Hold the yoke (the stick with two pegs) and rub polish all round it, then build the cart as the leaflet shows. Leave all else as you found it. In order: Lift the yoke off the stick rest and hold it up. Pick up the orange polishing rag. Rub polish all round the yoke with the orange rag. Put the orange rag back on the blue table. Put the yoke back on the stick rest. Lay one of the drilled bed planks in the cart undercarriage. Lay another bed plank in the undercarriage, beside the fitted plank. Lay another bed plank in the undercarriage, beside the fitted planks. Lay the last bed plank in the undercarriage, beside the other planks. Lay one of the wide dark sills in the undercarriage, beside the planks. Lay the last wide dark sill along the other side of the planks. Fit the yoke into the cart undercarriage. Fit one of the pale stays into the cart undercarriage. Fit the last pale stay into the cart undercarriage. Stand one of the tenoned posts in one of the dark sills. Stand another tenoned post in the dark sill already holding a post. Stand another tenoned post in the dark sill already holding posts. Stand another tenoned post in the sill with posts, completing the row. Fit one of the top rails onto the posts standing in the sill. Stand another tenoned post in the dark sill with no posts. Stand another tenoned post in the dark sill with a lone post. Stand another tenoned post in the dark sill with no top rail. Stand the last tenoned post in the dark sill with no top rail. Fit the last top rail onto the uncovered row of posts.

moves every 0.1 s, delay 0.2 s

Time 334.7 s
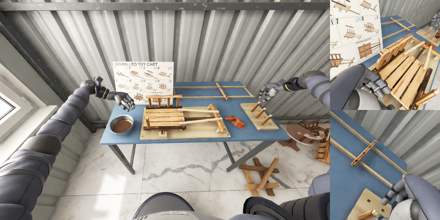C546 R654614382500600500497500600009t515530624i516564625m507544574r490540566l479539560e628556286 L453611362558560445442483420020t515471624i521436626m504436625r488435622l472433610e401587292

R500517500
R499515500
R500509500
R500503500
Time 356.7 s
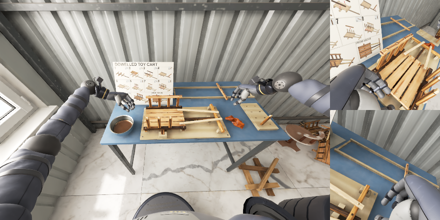C546 R606602365477597500498500600010t515529624i515564625m506544574r490540566l479539560e637553263 L453612362558560445442483420020t515471624i521436626m504436625r488435622l472433610e400587292

R554506499500500503500
R554507497500501503500
R553507495500501503500
R553507493499500503500
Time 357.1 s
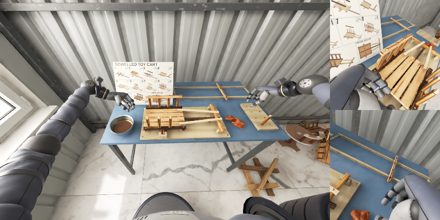C546 R627604364472596500499499600010t515529624i515564625m506544574r490540566l479539560e638553261 L453612362558560445443483420020t515471624i521436626m504436625r488435622l472433610e400587292

R551509489499500503500
R547510486500500503500
R535510482500500502500
R522509482500500501500
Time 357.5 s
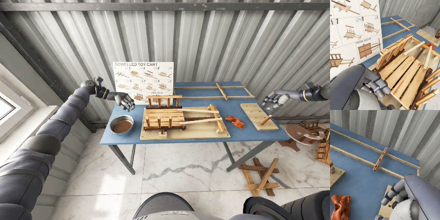C546 R649608360467594500499500600010t515529624i515564625m506544574r490540566l479539560e637554263 L453612362558560445443483420020t515471624i521436626m504436625r488435622l472433610e400587292

R511505488
hold
R500500500
hold
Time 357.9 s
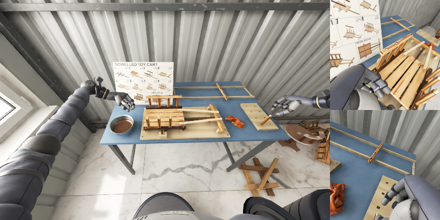C546 R655611355466594500499500600010t515529624i515564625m506544574r490540566l479539560e637555262 L453612362558560445443483420020t515471624i521436626m504436625r488435622l472433610e400587292

R500501500
R500509500
R500518499
R499520500
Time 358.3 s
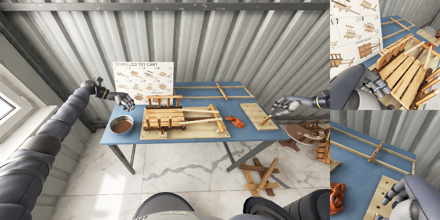C546 R655612355466594500499500600010t515529624i515564625m506544574r490540566l479539560e637555262 L453612362558560445442483420020t515471624i521436626m504436625r488435622l472433610e400587292

R499518500
R500517500
R500516499
R500510500
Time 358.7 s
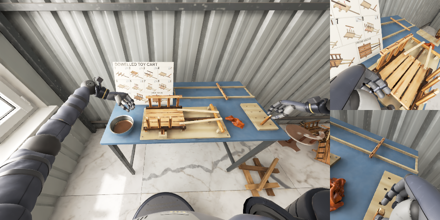C546 R655621355466594500499500600010t515529624i515564625m506544574r490540566l479539560e637556264 L453612362558560445442483420020t515471624i521436626m504436625r488435622l472433610e400587292

hold
hold
Rt500504500i500497500
Rt500505500
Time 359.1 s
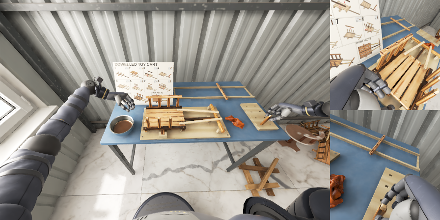C546 R655623355466594500499500600010t515529624i515564625m506544574r490540566l479539560e636557265 L453612362558560445442483420020t515471624i521436626m504436625r488435622l472433610e400587292

Rt500505500i500496500
Rt500504500i500496500
Rt500504500i501496500
Rt500504500i501496500
